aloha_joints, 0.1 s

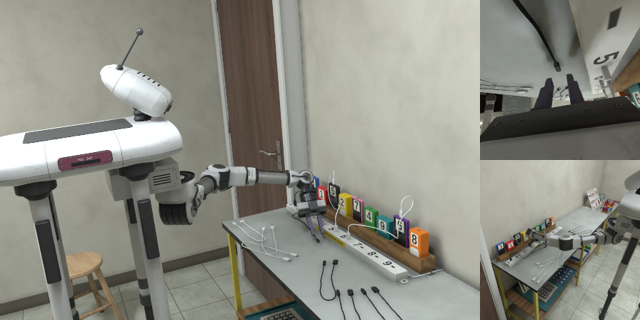R joints -56 90 102 70 -136 -81 -82, 786 91 42, -15 -65 -75, 97 -23 0, 27. Torso joints 610. Base. Camera -58 -1470 822, 32 91 -26, 93 -36 -10
[-0.983, 1.563, 1.789, 1.216, -2.380, -1.418, -1.429, 0.24, 0.610, 0.000, 0.000, 0.000]

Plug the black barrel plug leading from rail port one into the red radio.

[-0.985, 1.558, 1.788, 1.215, -2.375, -1.413, -1.422, 0.24, 0.610, 0.000, 0.000, 0.000]
